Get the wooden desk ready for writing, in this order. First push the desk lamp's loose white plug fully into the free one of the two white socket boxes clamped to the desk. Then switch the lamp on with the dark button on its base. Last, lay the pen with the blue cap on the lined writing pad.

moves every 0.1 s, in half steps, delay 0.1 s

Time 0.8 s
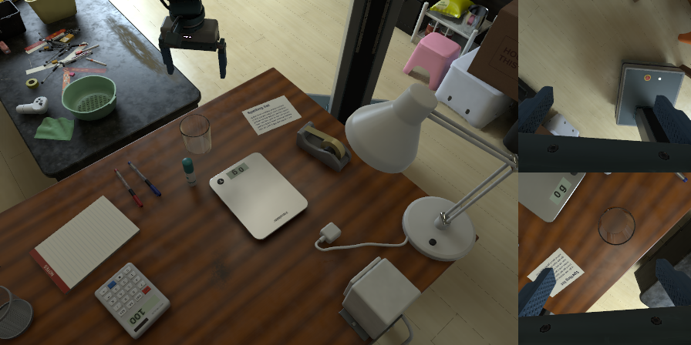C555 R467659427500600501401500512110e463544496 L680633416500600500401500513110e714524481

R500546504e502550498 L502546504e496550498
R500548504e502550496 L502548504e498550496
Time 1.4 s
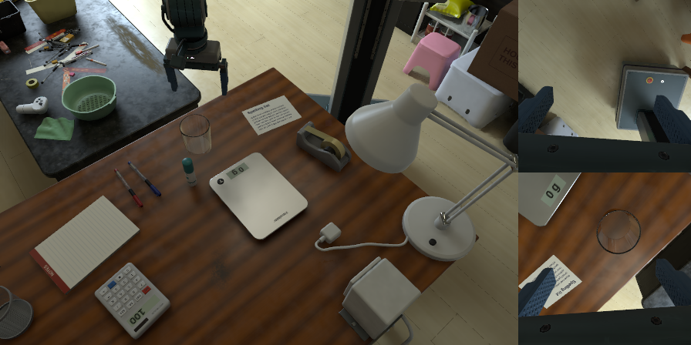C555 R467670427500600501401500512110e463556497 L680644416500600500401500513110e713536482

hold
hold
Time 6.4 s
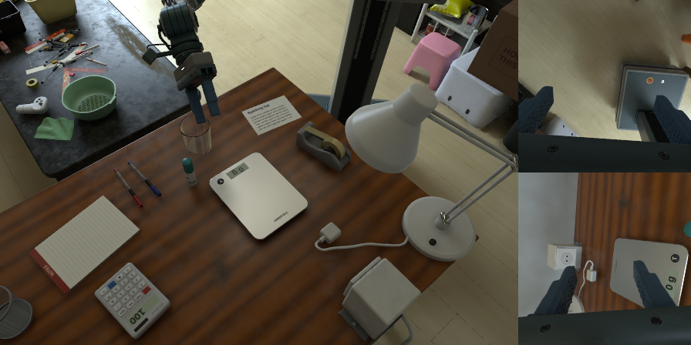C555 R477668394530563428448574543052e457675514 L680644416500600500401500513110e713536482

R580556424537494490500
R582552426539494490500
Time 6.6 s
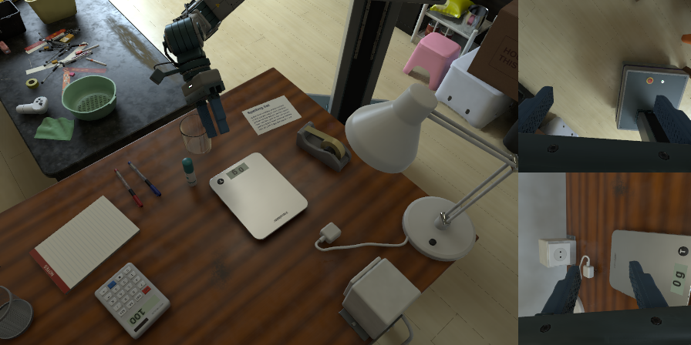C555 R484674387534569436450571550052e469684499 L680644416500600500401500513110e713536482

R582550426540496492500
R582548428540496494500
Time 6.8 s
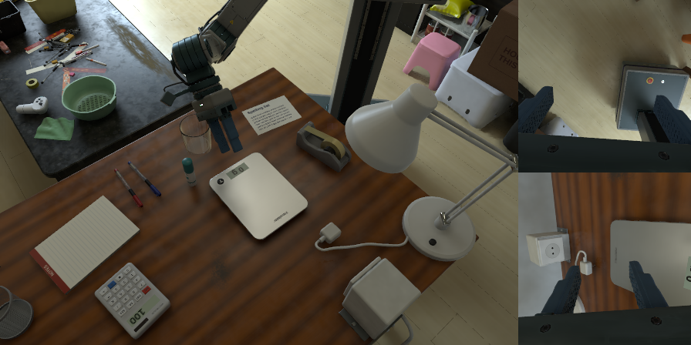C555 R490678382537574443451567556052e481687485 L680644416500600500401500513110e713536482

R586544429540498496500
R588542433540498496500
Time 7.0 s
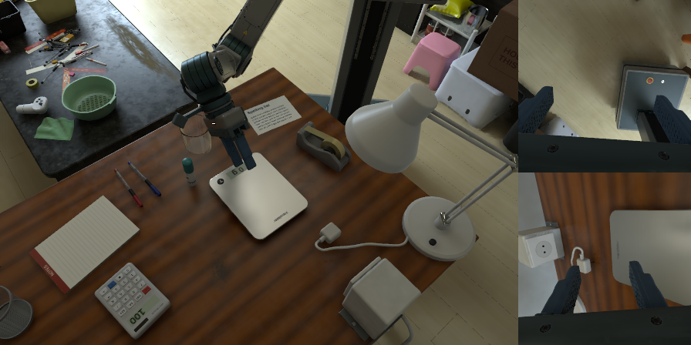C555 R499684373540581456452559565052e492687473 L681644416500600500401500513110e713536482

R592540435542500498500
R593538441542500498500
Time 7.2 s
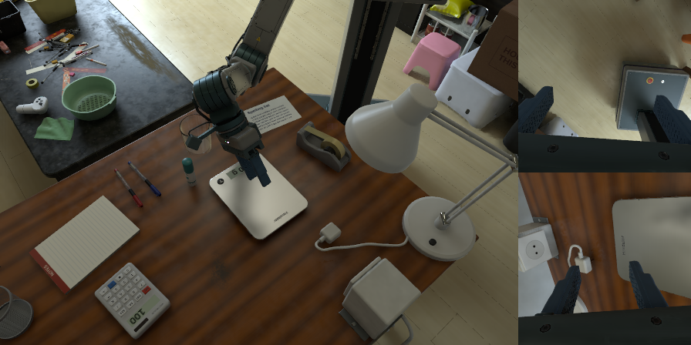C555 R505687369541584465452553570052e502684462 L681644416500600500401500513110e713536482

R597536447542500500500
R597534453542502502500
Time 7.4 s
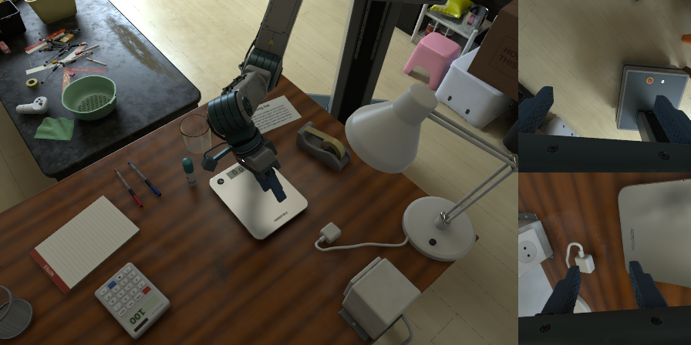C555 R516692362541589479453540578052e511679454 L681644416500600500401500513110e713536482

R598530459542502504500
R598526469540502506500
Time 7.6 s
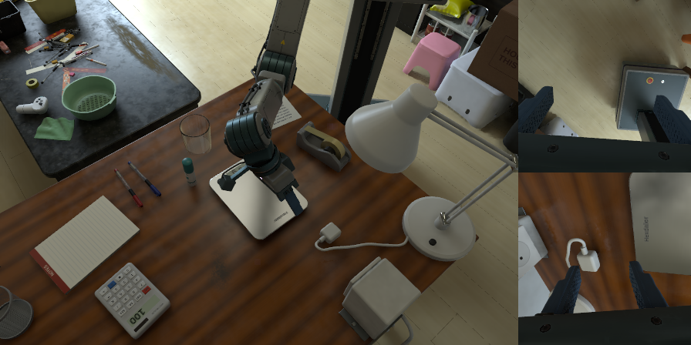C555 R523694358541591488453532582052e519672447 L681644416500600500401500513110e713536482

R595520481540502506500
R591514491538502506500
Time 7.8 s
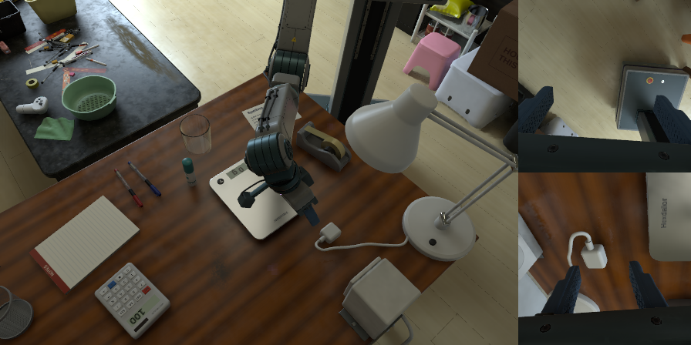C555 R532697355539592500453520586052e526665441 L681644416500600500401500513110e713536482

R576508500532500506500
R558504507524500505500
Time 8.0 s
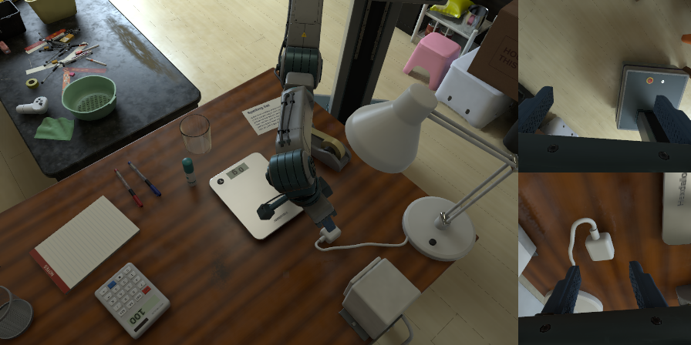C555 R542699354537592514453506588052e531657437 L681644416500600500401500513110e713536482

R532500508
hold
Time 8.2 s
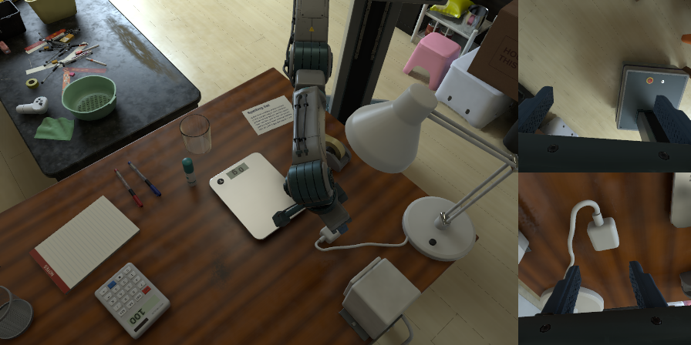C555 R545699355536591518453501588052e533654435 L681644416500600500401500513110e713536482

R500496504500500500500
R498496504500500500500
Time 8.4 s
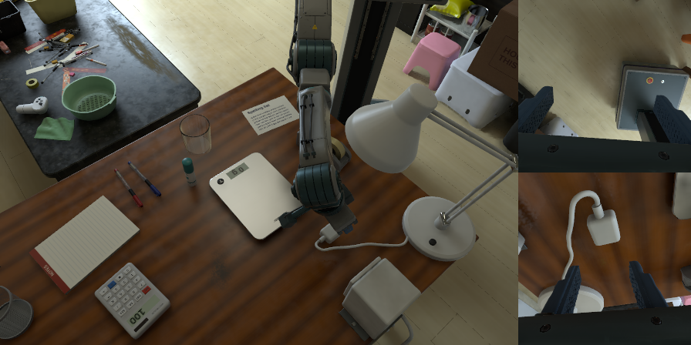C555 R546699355536591519453500588052e534654435 L681644416500600500401500513110e713536482

hold
R500500502500500500497
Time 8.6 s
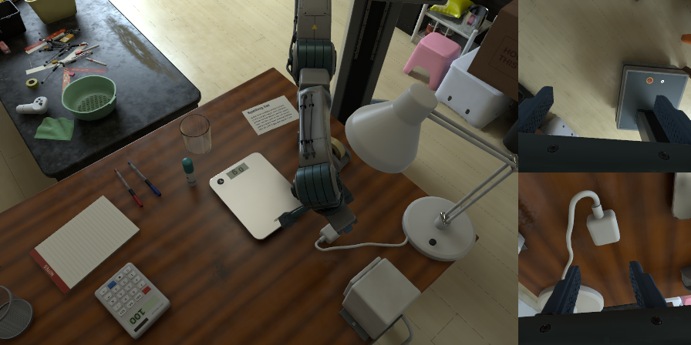C555 R546699355536591519453500588052e534654435 L681644416500600500401500513110e713536482

R494518502
R490538501500498500500
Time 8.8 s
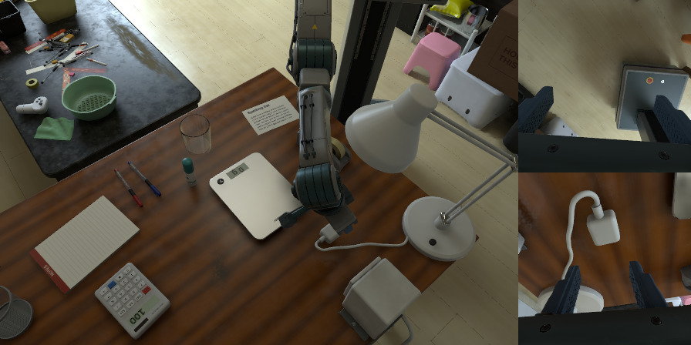C555 R545701355536591519453500588050e533653435 L681644416500600500401500513110e713536482

R486550501
R488550501
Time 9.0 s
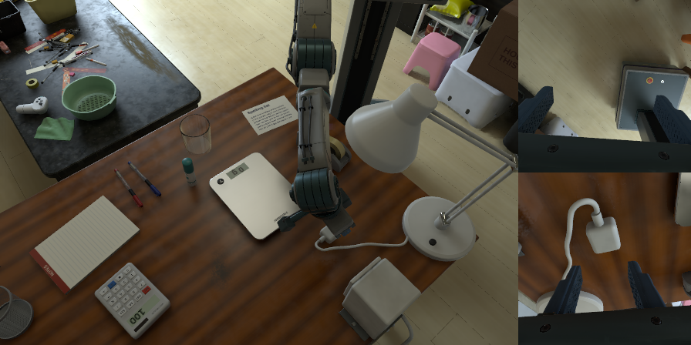C555 R545705355536591520452500588049e533652434 L681644416500600500401500513110e713536482

R492542502
R496532504
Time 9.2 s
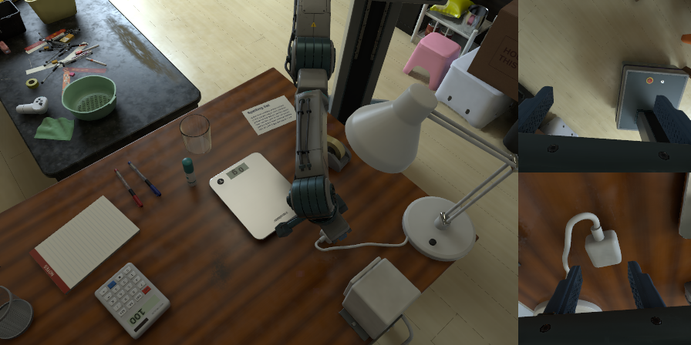C555 R544709354536591520452500588049e532651434 L681644416500600500401500513110e713536482

R496524502
R496520504
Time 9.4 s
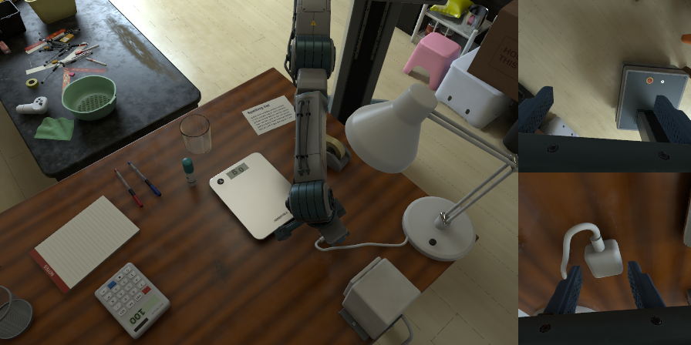C555 R544712354536591520452500588049e532649433 L681644416500600500401500513110e713536482

R496512504
hold
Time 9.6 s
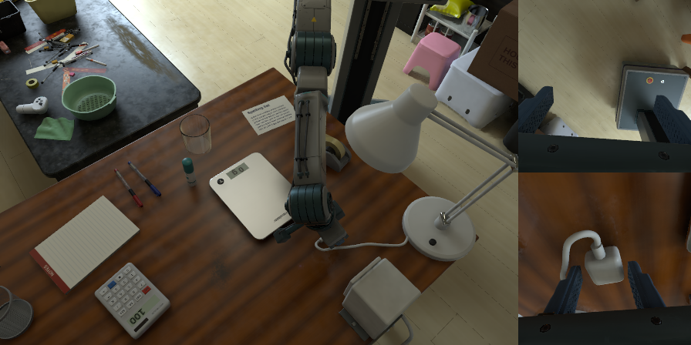C555 R543714354536591520452500588049e532646432 L681644416500600500401500513110e713536482

hold
R500496506500500502460
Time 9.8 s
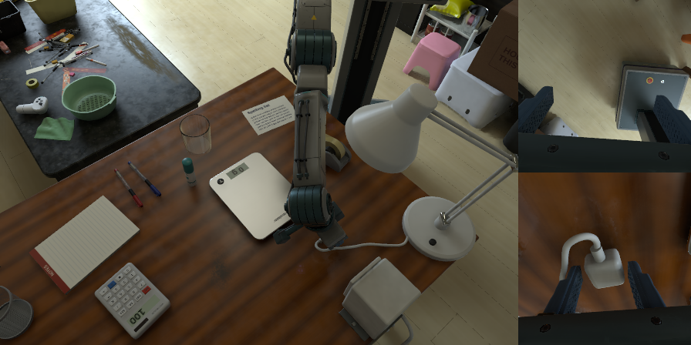C555 R543714354536591520452500588049e532645432 L681644416500600500401500513110e713536482

R500496506500500502460
R500496506500500500460
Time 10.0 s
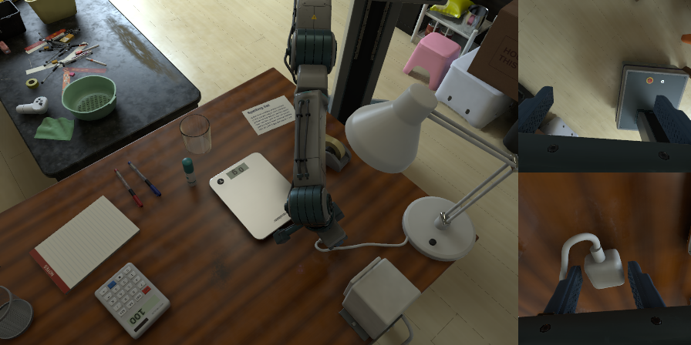C555 R543714354535592520452499588049e532644432 L681644416500600500401500513110e713536482

hold
hold
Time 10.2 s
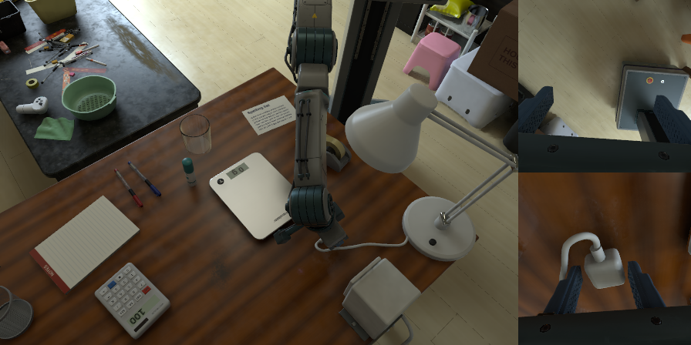C555 R543714354535591520452500588036e532643431 L681644416500600500401500513110e713536482

R498496508500500500490
R498496508500500500490
R498496506500500500490
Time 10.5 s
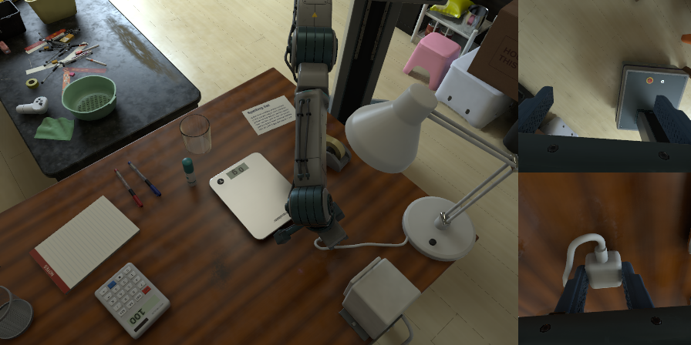C555 R543714354535591520452500588035e532643431 L681644416500600500401500513110e714536482

Re500508504
Re500510504
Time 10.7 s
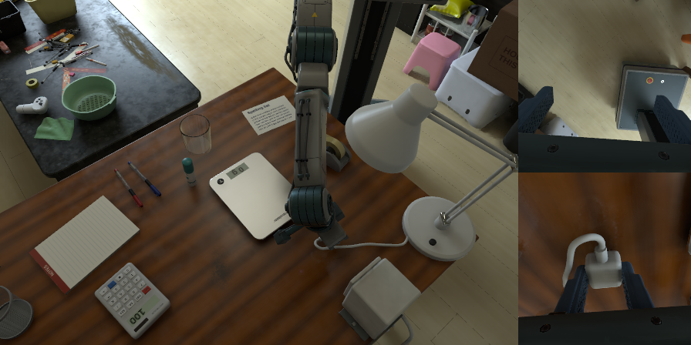C555 R543714354535591520452500588035e532643431 L681644416500600500401500513110e713536482

Re500510504
Re500498502
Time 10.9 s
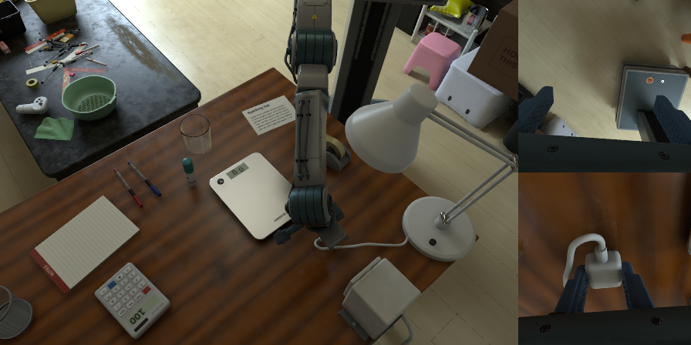C555 R543714354535591520452500588035e532644432 L681644416500600500401500513110e713536483

Re500498502
Re500498502
Re500498502
Re500498502
Re500498502
Re500498502
Re500496502
